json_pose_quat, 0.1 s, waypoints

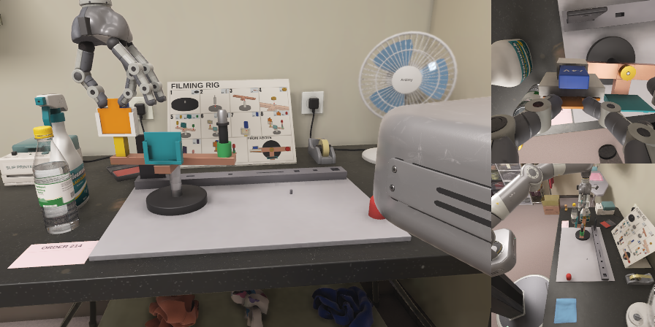R 733 322 261, -1 -3 -100, -49 -87 4, 22, tips 0 -25 175, 30 94 177, 0 20 178, -30 94 176. Camera -33 357 330, 87 -39 -30, -42 -91 -2
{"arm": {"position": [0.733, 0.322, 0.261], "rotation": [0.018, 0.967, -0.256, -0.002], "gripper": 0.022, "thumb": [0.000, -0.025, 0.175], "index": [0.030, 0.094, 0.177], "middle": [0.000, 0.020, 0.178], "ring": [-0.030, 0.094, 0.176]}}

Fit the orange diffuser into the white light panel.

{"arm": {"position": [0.734, 0.322, 0.261], "rotation": [0.019, 0.966, -0.256, -0.002], "thumb": [0.000, -0.026, 0.175], "middle": [0.000, 0.022, 0.178]}}
